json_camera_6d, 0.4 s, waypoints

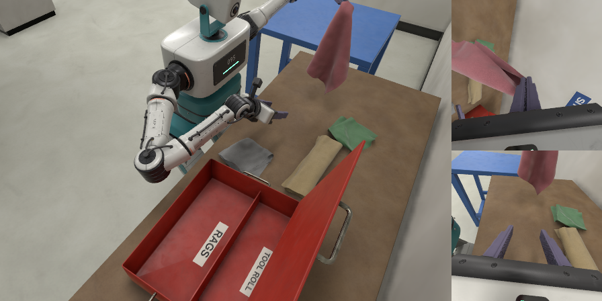R 188 -151 1135, 60 -7 80, 69 56 -46, 66. L 421 -489 1054, 58 81 -10, 64 -53 -56, 2. Base. Camera 904, 1 -65 -76
{"right": {"position": [0.188, -0.151, 1.135], "rotation": [0.413, -0.827, -0.382, 0.689, 0.558, -0.463], "gripper": 0.066}, "left": {"position": [0.421, -0.489, 1.054], "rotation": [0.502, -0.259, 0.825, 0.643, -0.526, -0.557], "gripper": 0.002}, "base": [0.000, 0.000, 0.000]}

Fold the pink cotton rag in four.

{"right": {"position": [0.188, -0.151, 1.136], "rotation": [0.413, -0.827, -0.383, 0.689, 0.558, -0.463], "gripper": 0.066}, "left": {"position": [0.369, -0.454, 1.023], "rotation": [0.612, -0.295, 0.734, 0.562, -0.491, -0.665], "gripper": 0.002}, "base": [0.000, 0.000, 0.000]}
